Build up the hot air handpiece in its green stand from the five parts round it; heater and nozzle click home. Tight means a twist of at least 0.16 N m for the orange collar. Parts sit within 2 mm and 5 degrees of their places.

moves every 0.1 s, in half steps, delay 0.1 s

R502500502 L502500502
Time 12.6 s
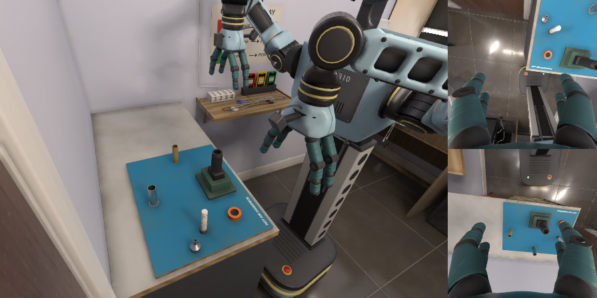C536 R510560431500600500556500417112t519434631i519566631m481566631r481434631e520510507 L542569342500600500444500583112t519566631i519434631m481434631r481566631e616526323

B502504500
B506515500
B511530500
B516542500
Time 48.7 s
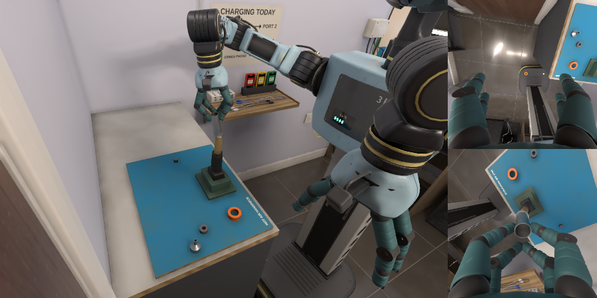C536 R503577402517599498402517506018t519484630i519518631m481505630r481495630e514538475 L551569305500600500444500583112t519566631i519434631m481434631r481566631e624526286

hold
R504504502
R506502501
R506502501500500502500
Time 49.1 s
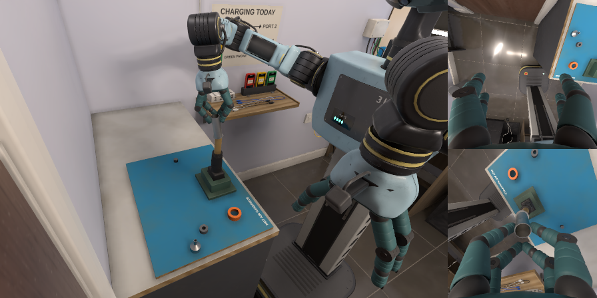C536 R503579402517599498402517506018t519484630i519518631m481505630r481495630e514539475 L551569305500600500444500583112t519566631i519434631m481434631r481566631e624526286

R506502499501500506500
R510502499502500514500
R514500498502500520500
R518500500501500526500
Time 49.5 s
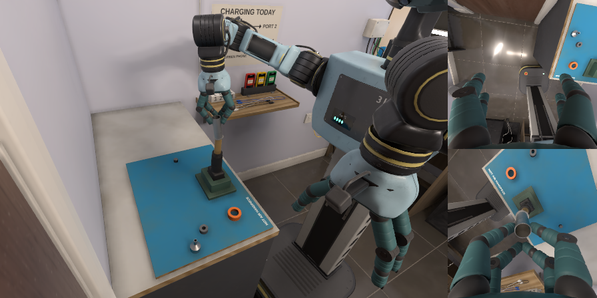C536 R504579402512599499401512506018t519484630i519518631m481505630r481495630e514539476 L551569305500600500444500583112t519566631i519434631m481434631r481566631e624526286

R518502500501500526500
R512500501500500518500
hold
hold
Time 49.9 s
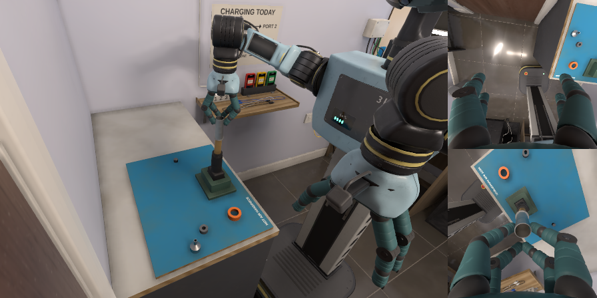C536 R506580402499600499400499506018t519484630i519518631m481505630r481495630e515539477 L551569305500600500444500583112t519566631i519434631m481434631r481566631e624526286

R502500500
hold
hold
hold
R502508502
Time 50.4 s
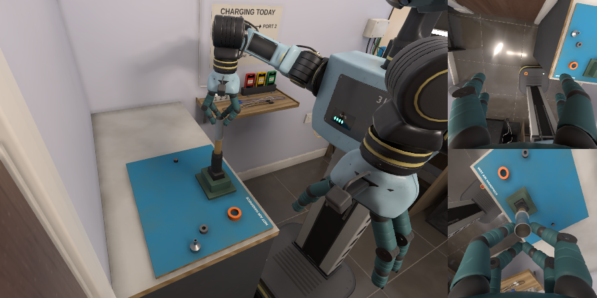C536 R506580402499600499400499506018t519484630i519518631m481505630r481495630e515539477 L551569305500600500444500583112t519566631i519434631m481434631r481566631e624526286

R502520502502500502500
R502534500e500500502
R502540500e500502502
R502542500e498510502
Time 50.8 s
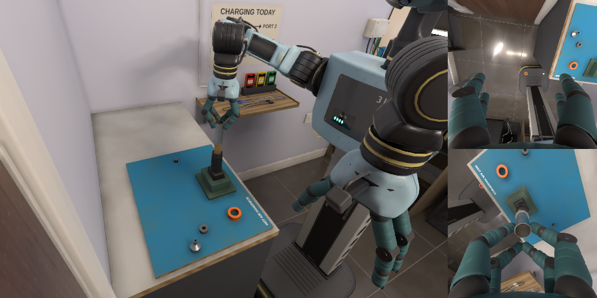C536 R506584402498600500400498506018t519484630i519518631m481505630r481495630e515539477 L551569305500600500444500583112t519566631i519434631m481434631r481566631e624526286

R504540502e498514504
R504534502
R502526502
R502518502
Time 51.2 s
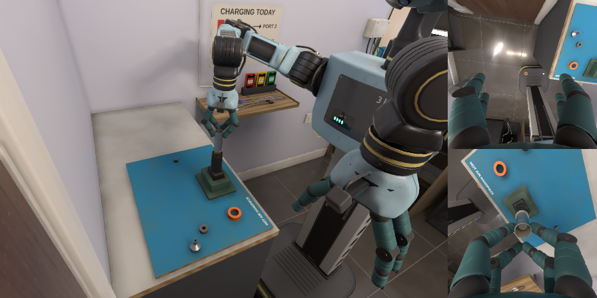C536 R506591402498600500400498506018t519484630i519518631m481505630r481495630e515541478 L551569305500600500444500583112t519566631i519434631m481434631r481566631e624526286

R502512500
hold
Rt500511497i500480492
hold
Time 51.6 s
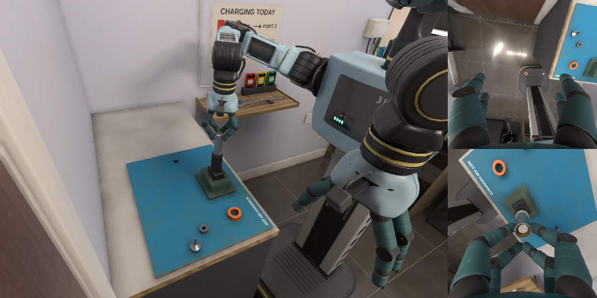C536 R506593402498600500400498506018t519484630i519518630m481505630r481495630e515542478 L551569305500600500444500583112t519566631i519434631m481434631r481566631e624526286

hold
Rt500505498i500490496m500492496r500508496
Rt500500499i500501500m500499500r500499500
Rt500498500i500502500m500502500r500498500
Rt500496500i500504500m500504500r500496500
R502498502t500489500i500510500m500516500r500485500
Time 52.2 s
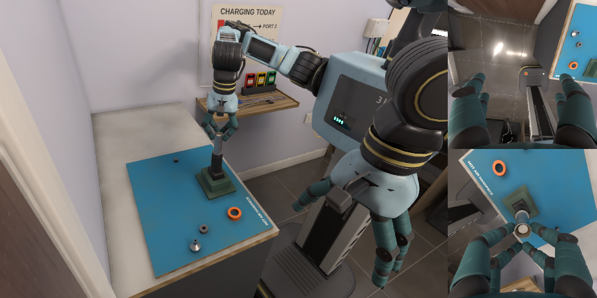C536 R506593402498600500400498506021t519482630i519519631m481506630r481492630e515542478 L551569305500600500444500583112t519566631i519434631m481434631r481566631e624526286

Rt500488500i500512500m500518501r500483501
Rt500495501i500506501m500516501r500485501
Ri500500501
R502488500i500498500
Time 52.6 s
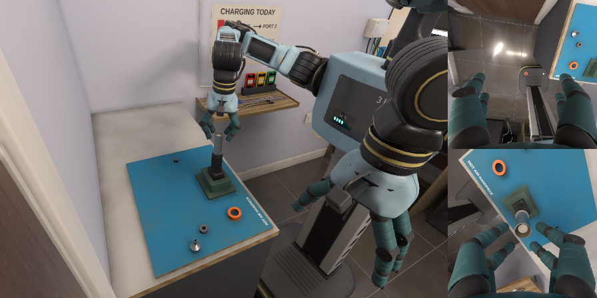C536 R506593402498600500400498506042t519471631i519529631m481522631r481478631e515542478 L551569305500600500444500583112t519566631i519434631m481434631r481566631e624526286

R502472500t500501500r500498500
R508458483500494500500
R518448462500486500500r500499500
R529460432500480500500
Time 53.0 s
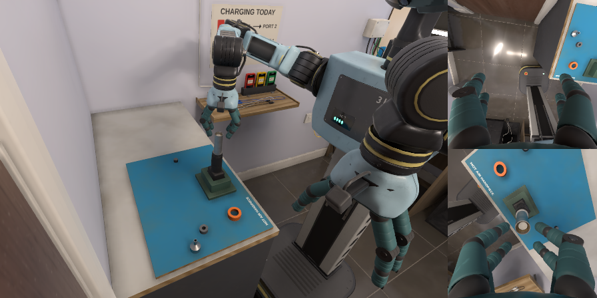C536 R507589401498600500400498505038t519473631i519527631m481526631r481474631e515540477 L551569305500600500444500583112t519566631i519434631m481434631r481566631e624526286

R536482409500478498500
R536522407500478498500e472478413
R533560418500478498500e475494420
R527590437498478500500e479512434
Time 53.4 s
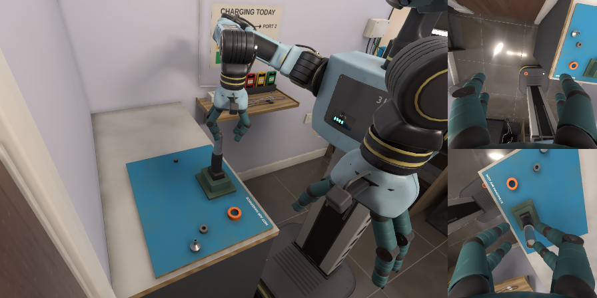C536 R512585388499600500400499493038t519473631i519527631m481526631r481473631e511535464 L551569305500600500444500583112t519566631i519434631m481434631r481566631e624526286

R523606449498478500500e479528442
R521612455498478500500e482534444
R519614458498478498500
R519614458498476498500
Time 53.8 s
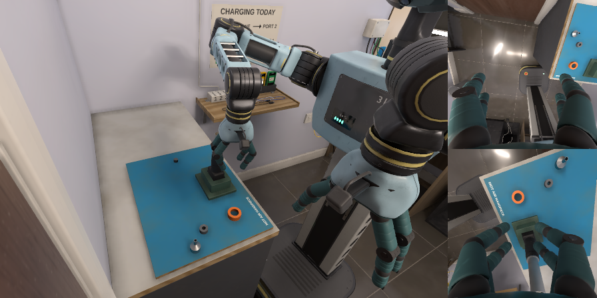C536 R516602377499600501402499480038t519473631i519527631m481526631r481473631e507538452 L551569305500600500444500583112t519566631i519434631m481434631r481566631e624526286

R519614458498476500500
R518604462498478500500
R516590466498478500500
R511568477498480500500
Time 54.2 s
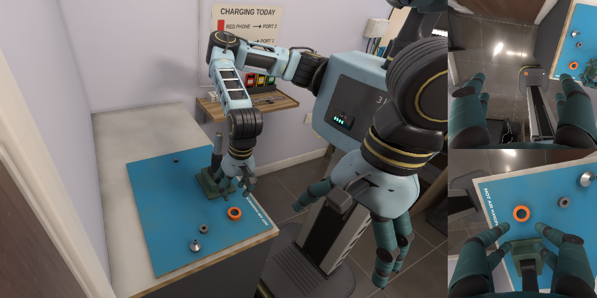C536 R519622370500600501406500466038t519473631i519527631m481526631r481473631e505546441 L551569305500600500444500583112t519566631i519434631m481434631r481566631e625526286

R508546485498482500500
R505526493
hold
R502504500498498500500
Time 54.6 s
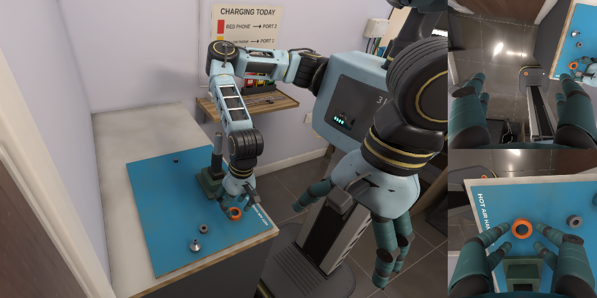C536 R521631366500600501410500457038t519473631i519527631m481526631r481473631e505551436 L551569305500600500444500583112t519566631i519434631m481434631r481566631e625526286

hold
hold
R500498502
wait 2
R502508502
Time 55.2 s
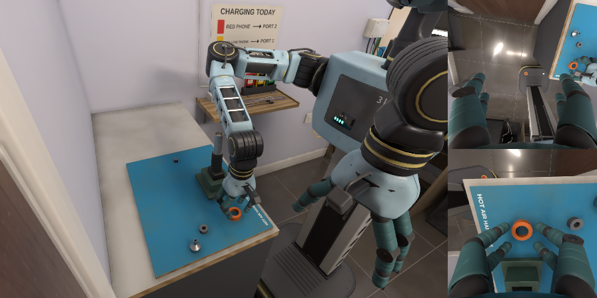C536 R521632366500600500410500456038t519473631i519527631m481526631r481473631e505551436 L551569305500600500444500583112t519566631i519434631m481434631r481566631e625526286

R502518504t500505500i500495500m500495500r500505500
R502526504
R502528502t500505500i500495500m500495500r500505500
R502524502t500505500i500495500m500495500r500505500
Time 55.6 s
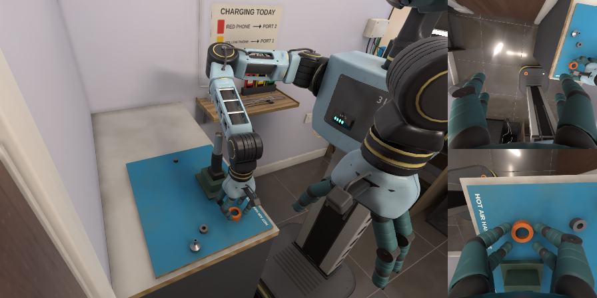C536 R521634366500600500410500456031t519477631i519524631m481523631r481476631e505552436 L551569305500600500444500583112t519566631i519434631m481434631r481566631e625526286

R500518502t500505500i500495500m500495500r500505500e501502492
Rt500505500i500495500m500495500r500505500
Rt500501500i500495500m500499500r500505500
Rt500503499i500496499m500496499r500504499
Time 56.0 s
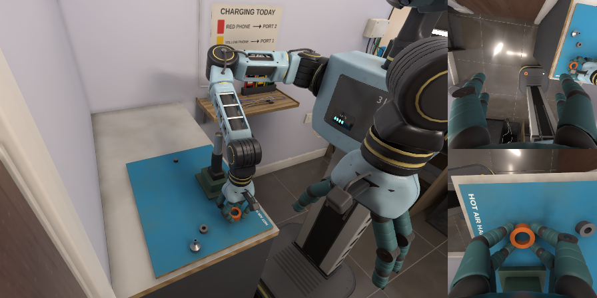C536 R521638366500600500410500456022t519481631i519519631m481519631r481481631e505553435 L551569305500600500444500583112t519566631i519434631m481434631r481566631e625526286

Rt500507497i500490496m500489496r500509496
Rt500511496i500485494m500483494r500515494
Rt500509497i500487495m500486495r500513495
Rt500507498i500490497m500490497r500510497
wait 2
R502490502m500490496
R500476502500498500500
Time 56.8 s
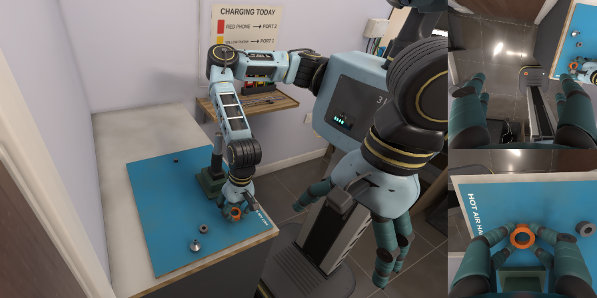C536 R521638366500600500410500456018t519483631i519518631m481517631r481483631e505553435 L551569305500600500444500583112t519566631i519434631m481434631r481566631e625526286

R495454509502490498500
R488434517504480496500
R481414528506472495500i500489496m500489496r500511496
R476400535507470493500t499508497i500487495m500487495r500512495
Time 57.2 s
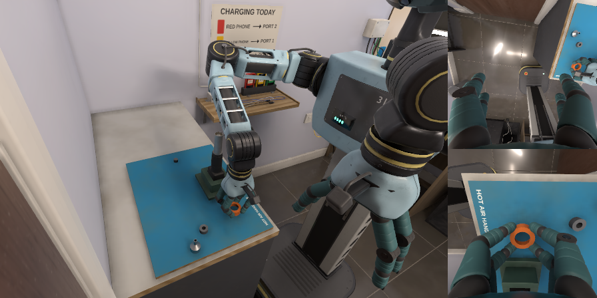C536 R520631367501600501413501451018t519483631i519518631m481517631r481483631e505550437 L551569305500600500444500583112t519566631i519434631m481434631r481566631e625526286

R472392539507468493500t499509497i500485495m500486495r500514495
R470388542507468493500i500485494m500485494r500515494
R470388542507468493500
R470388542507468493500
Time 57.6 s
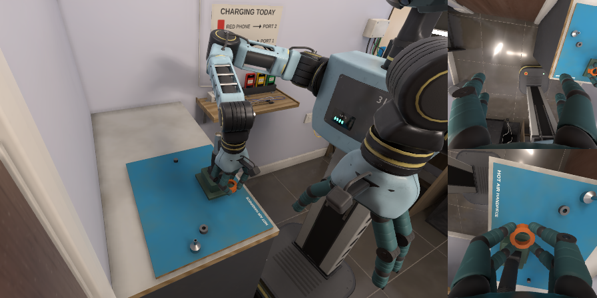C536 R515613373504600504424506436018t519483631i519517631m481517631r481483631e506543446 L551569305500600500444500583112t519566631i519434631m481434631r481566631e625526286

R470388542509468495500e511462529
R471390544509468495500e513462523
R464398552509468495500e513468527
R457414561507468493500e512480533
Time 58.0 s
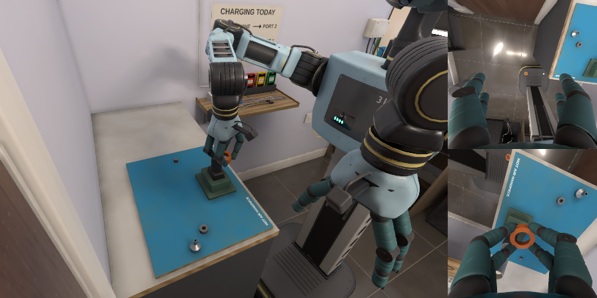C536 R509594381506599509438511423018t519483631i519517630m481517630r481483631e508537452 L551569305500600500444500583112t519566631i519434631m481434631r481566631e625526286

R453448566507468493500
R455480563507470493500
R465500550508474495500
R476506535508480497500
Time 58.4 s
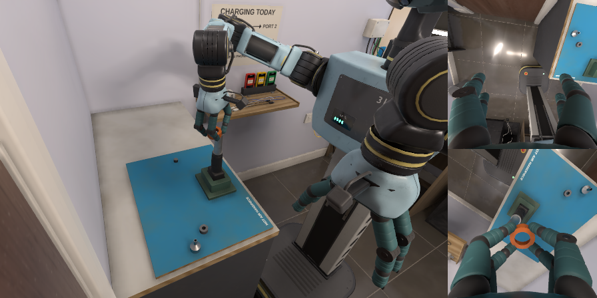C536 R502583391507599514454516413018t519483631i519517630m481517630r481483630e509535459 L551569305500600500444500583112t519566631i519434631m481434631r481566631e625526286

hold
R497500508502494500500t500508497i500488495m500488495r500512495
Rt500506498i500490497m500490497r500509497
hold
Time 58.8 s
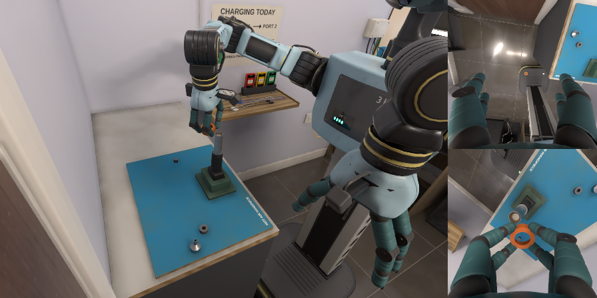C536 R498584395507598517462519409018t519483631i519517630m481517630r481483630e509537461 L551569305500600500444500583112t519566631i519434631m481434631r481566631e625526286

hold
R502500500
hold
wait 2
R521498504
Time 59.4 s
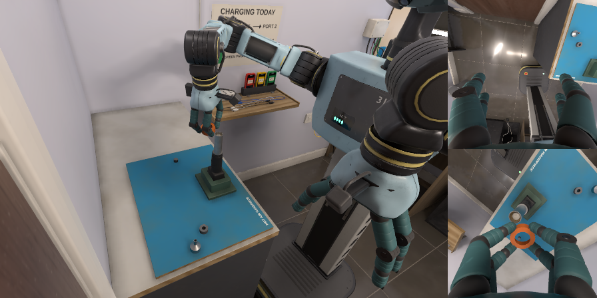C536 R498584395507598517463519409018t519483631i519518631m481517631r481483631e509537461 L551569305500600500444500583112t519566631i519434631m481434631r481566631e624526286

R537500506
R545504507
R541512508
R529520505
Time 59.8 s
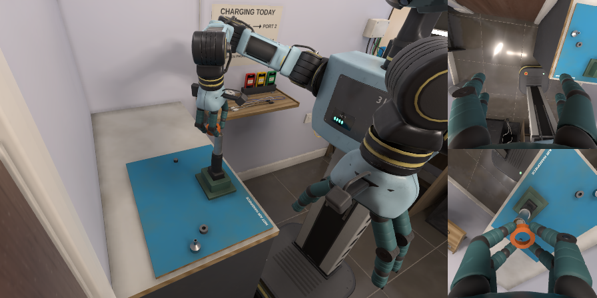C536 R502585396507598517463519409018t519483631i519518631m481517631r481483631e510537462 L551569305500600500444500583112t519566631i519434631m481434631r481566631e625526286

R514524502
R506522501
R502516502
R502510502
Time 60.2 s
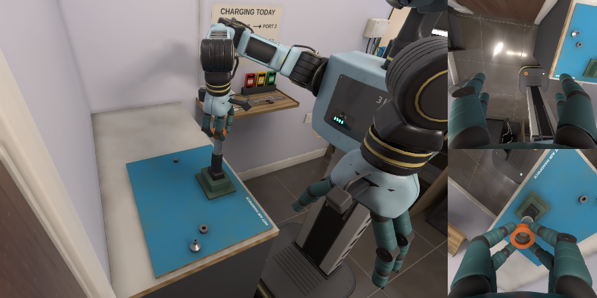C536 R506588397507598517463519409018t519483631i519518631m481517631r481483631e510538463 L551569305500600500444500583112t519566631i519434631m481434631r481566631e624526286

hold
R502502502
R502502502t499506498i501489496m501489496r501510497
R502504502498500500500
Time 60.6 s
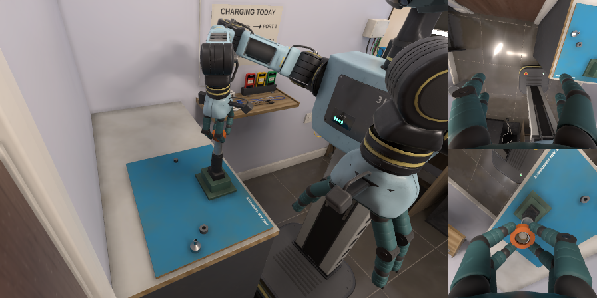C536 R506590397507598517463519409018t519483631i519518631m481517631r481483631e509539463 L551569305500600500444500583112t519566631i519434631m481434631r481566631e624526286

R502504502496500502500
R502502504489500505500
R504502504481500508500
R504502504475500511500
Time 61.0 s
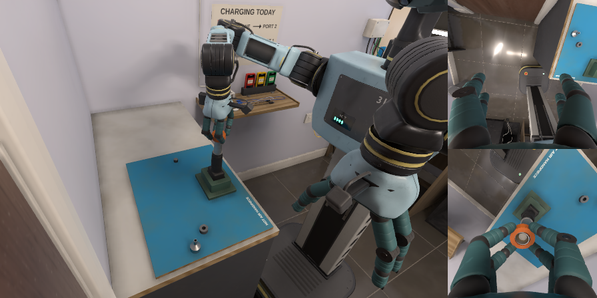C536 R506590397506599515462516409018t519483631i519518631m481517631r481483631e510539465 L551569305500600500444500583112t519566631i519434631m481434631r481566631e624526286

R502504504475500511500i501489496m501489496r501510496
R502506504483500508500t500508498i501487495m501487495r501512495
Rt500508497i501485494m501485494r501513495
Rt500509497i501484494m501484494r501514495
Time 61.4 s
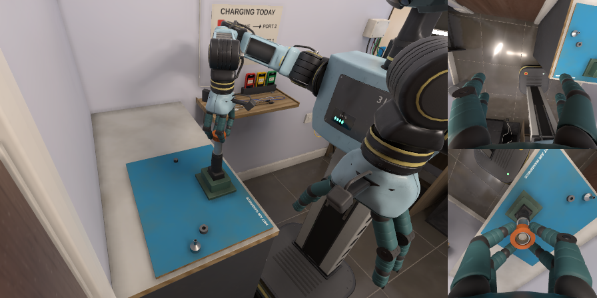C536 R506590397500600501462501408018t519483630i519518631m481517631r481484630e512542472 L551569305500600500444500583112t519566631i519434631m481434631r481566631e624526286

Ri501484493m501484493r501513495
Ri501484494m501484494r501513496
R502504500502500498500i501484494m501485494r501513495
R500496500509500495500e494486481
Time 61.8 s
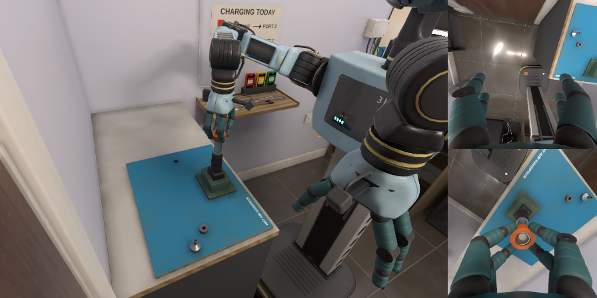C536 R506590397500600500462500408017t519484630i519517630m481517631r481484630e512542473 L551569305500600500444500583112t519566631i519434631m481434631r481566631e624526286

R500488498519500492500i501485494m501485494r501513495
R500472498525500489500i501485494m501485494r501513495
R498460496527500489500t499505499i501489496m501490497r501509498
R481464494519500492500i501489496m501490497r501509498
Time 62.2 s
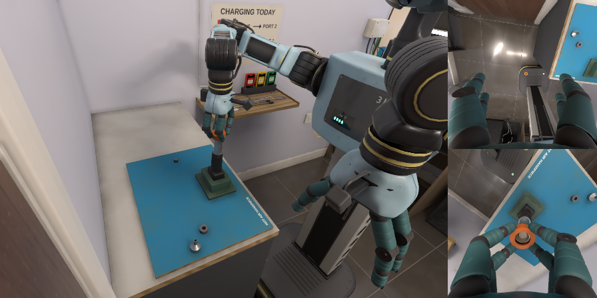C536 R506589397504599509462510408017t519484630i519517630m481517630r481484630e511539468 L551569305500600500444500583112t519566631i519434631m481434631r481566631e624526286

R465480494t499506498i501489496m501489496r501510497
R459492494t499508497i501487495m501488495r501513495
R465498496t499509496i501486494m501486494r501514494
R480498498t499509497i501485494m501485494r501515494
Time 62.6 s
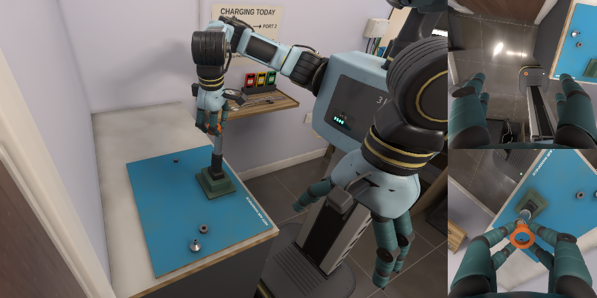C536 R501584396508598518463520409018t519483631i519517630m481517631r481483631e509537461 L551569305500600500444500583112t519566631i519434631m481434631r481566631e625526286

Rt499506498i501490496m501490496r501509496
R500500500i501490497m501490497r501509497
Ri501490497m501490497r501509497
Ri501490497m501490497r501510497
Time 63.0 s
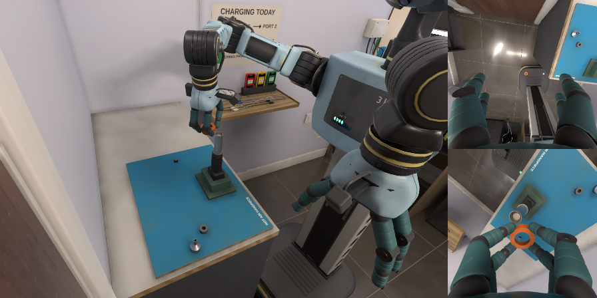C536 R498584395508598518463519409018t518483631i519517630m481517630r481483630e509537460 L551569305500600500444500583112t519566631i519434631m481434631r481566631e625526286

Ri501490496m501490496r501510497
Ri501490496m501489496r501510497
Ri501490496m501489496r501510497
Ri501490496m501490496r501510496
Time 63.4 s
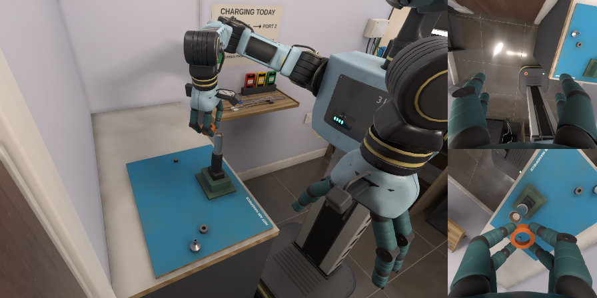C536 R498584395508598518463519409018t518483631i519517630m481517631r481483631e509537460 L551569305500600500444500583112t519566631i519434631m481434631r481566631e625526286

Ri501490496m501490496r501510496
Ri501490496m501490496r501510496
Ri501490497m501490497r501509497
Ri501490497m501490497r501509497
R504498502i501490497m501490497r501509497
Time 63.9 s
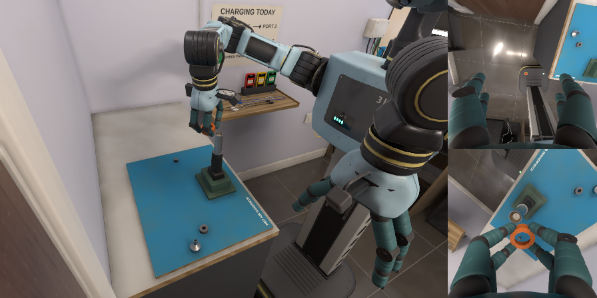C536 R498584395508598518463519409018t518483631i519517630m481517630r481483630e509537460 L551569305500600500444500583112t519566631i519434631m481434631r481566631e625526286

R521498504i501489496m501489496r501509497
R537498506i501489496m501489496r501509497
R545504507
R541512506
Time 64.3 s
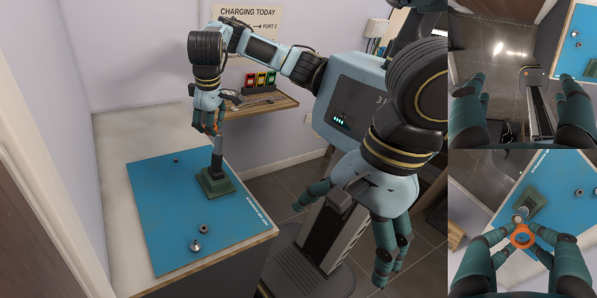C536 R501584396507598518463519409018t518483631i519517630m481517631r481483630e509537461 L551569305500600500444500583112t519566631i519434631m481434631r481566631e624526286

R527520505500500500500
R514524502
R506522501
R502516502
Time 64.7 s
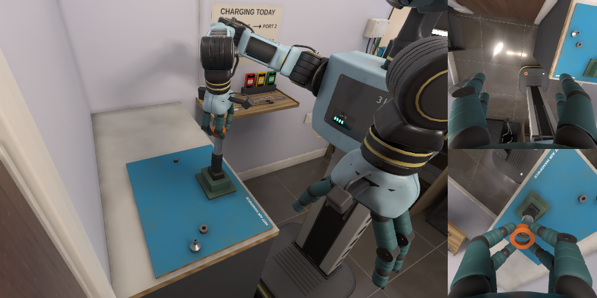C536 R506587397507598518463519409018t518483631i519517630m481517630r481483630e510538463 L551569305500600500444500583112t519566631i519434631m481434631r481566631e624526286

R502510502
R502506502
hold
R502502502
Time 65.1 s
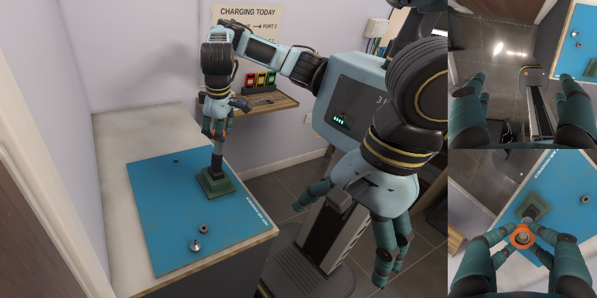C536 R506590397507598518463519409018t518483631i519517630m481517630r481483630e509539463 L551569305500600500444500583112t519566631i519434631m481434631r481566631e624526286

R502502504498500500500
R504504504494500503500e505494509
R504502504487500506500e509500523
R502502502481500508500
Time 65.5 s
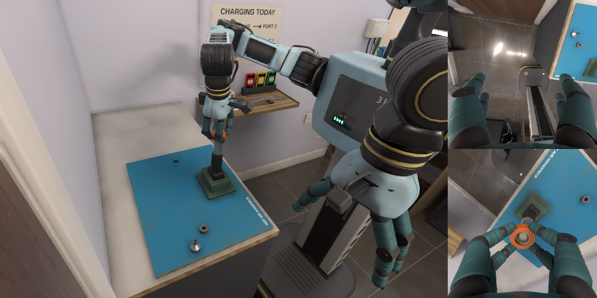C536 R506590397507598517463518409018t518483631i519517630m481517630r481483630e510539464 L551569305500600500444500583112t519566631i519434631m481434631r481566631e624526286

R502502504477500511500
R502504504475500511500
hold
R502500502490500503500
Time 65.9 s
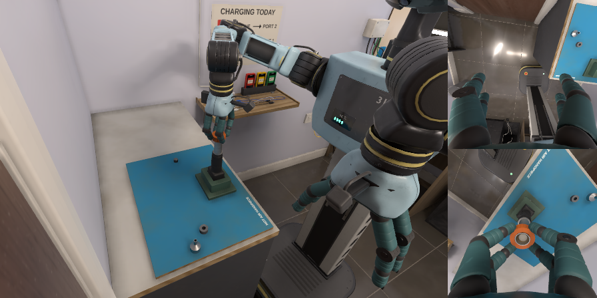C536 R506591397501600504462504408018t518483631i519517630m481517630r481483630e512541471 L551569305500600500444500583112t519566631i519434631m481434631r481566631e625526286

hold
hold
hold
R502508500
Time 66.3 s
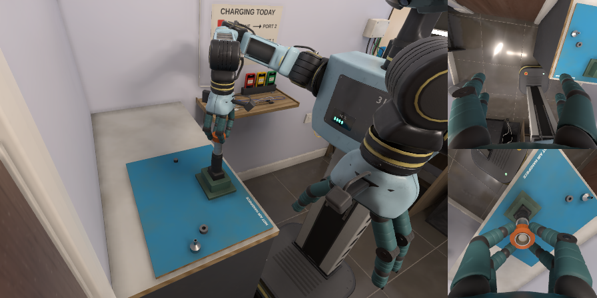C536 R506591397500600500462500407018t518483631i519517630m481517630r481483630e513542473 L551569305500600500444500583112t519566631i519434631m481434631r481566631e624526286

R502520502
R502532502
R502540502
R502542500
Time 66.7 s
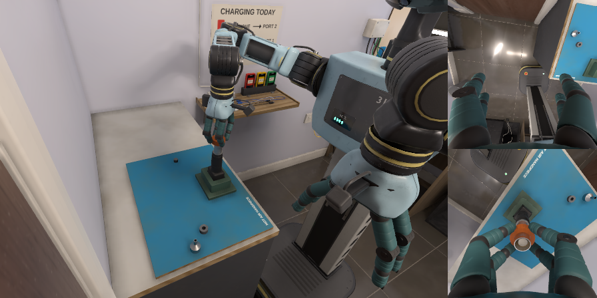C536 R506595397500600500462500407018t518483631i519517630m481517630r481483630e513543474 L551569305500600500444500583112t519566631i519434631m481434631r481566631e624526286

R502540500
R502532500
R502526502
R502518502
